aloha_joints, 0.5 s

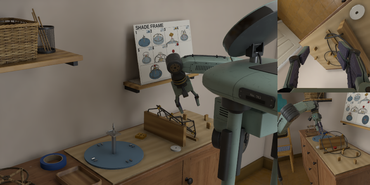R joints 72 118 -64 124 108 -114 87, 574 -102 213, 7 -47 -88, 53 77 -36, 70. Torso joints 590. Camera -608 977 761, 79 -53 -29, -56 -83 1
[1.250, 2.057, -1.123, 2.173, 1.887, -1.997, 1.512, 0.58, 0.590]

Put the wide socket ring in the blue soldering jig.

[1.327, 1.992, -0.997, 2.251, 1.781, -1.931, 1.460, 0.58, 0.590]
